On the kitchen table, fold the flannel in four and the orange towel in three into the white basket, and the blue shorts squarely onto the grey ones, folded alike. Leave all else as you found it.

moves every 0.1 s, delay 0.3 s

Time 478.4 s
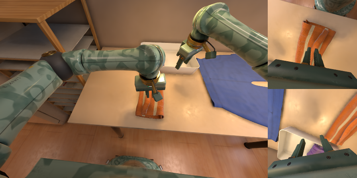C555 R566585347505599513418512444051e605545284 L521597307515599504401514508013e439552309 E505555

R520501495498485500500 L511508513501500506500
R518502495498484498500 L511511513501500506491
R516503494499484498500 L512514513501500506500
R514504494499485499500 L512516514500500506500
R511504495499487499500 L510513512500500505500
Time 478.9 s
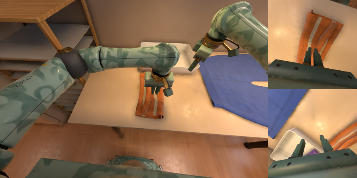C555 R579586344500600507438506422051e612547278 L527601314501600505400501509000e452549309 E505555

R507503497499491499500 L507509509501500503500
R503501498 L504505504501500502500
R500499499500499500500
hold
L499499500
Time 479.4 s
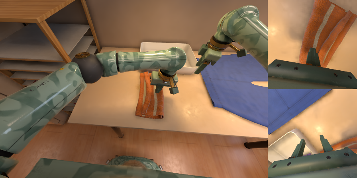C555 R585588342500600505457505410051e614549275 L532607321492600506401491509000e464551305 E505555

hold
hold
hold
R499499499
hold
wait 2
